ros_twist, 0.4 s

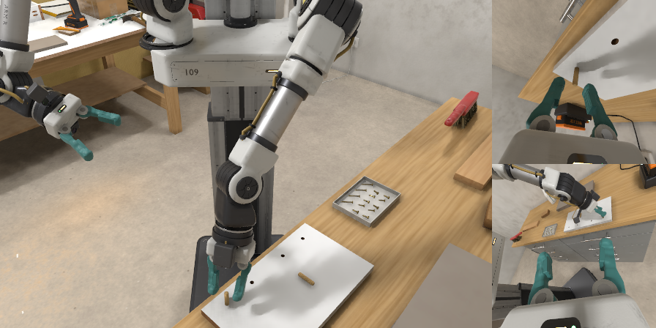R 398 -258 253, 31 87 -38, 85 -44 -31, 72. L 588 -32 59, 39 -13 -91, 32 95 0, 28. Camera 1029 -1 652, -80 1 -59, 1 100 -1

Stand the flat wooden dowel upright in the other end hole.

right_twist: {linear: {x: -0.001, y: 0.000, z: 0.000}, angular: {x: 0.00, y: 0.00, z: 0.00}}
right_gripper: {position: 0.072}
left_twist: {linear: {x: -0.016, y: 0.036, z: 0.063}, angular: {x: -0.02, y: 0.07, z: 0.46}}
left_gripper: {position: 0.028}
